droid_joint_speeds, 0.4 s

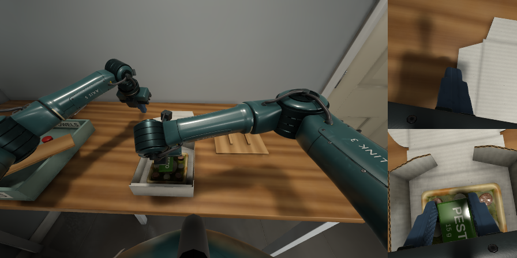R joints 90 0 -97 101 -124 89 100, 435 92 951, 53 3 -84, 5 -100 0, 43. L joints 80 33 -69 70 -114 80 27, 654 221 986, 40 -5 -92, -13 -99 0, 0. Torso joints 389. Base. Head 0 40. Camera 115 0 1327, 77 0 -64, 0 -100 0

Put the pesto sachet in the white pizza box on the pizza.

[-0.03, -0.01, -0.03, -0.01, -0.03, -0.02, 0.01, 0.62, 0.00, 0.00, 0.00, 0.00, 0.00, 0.00, 0.00, 1.00, 0.001, 0.000, 0.000, 0.000, 0.00, 0.00]
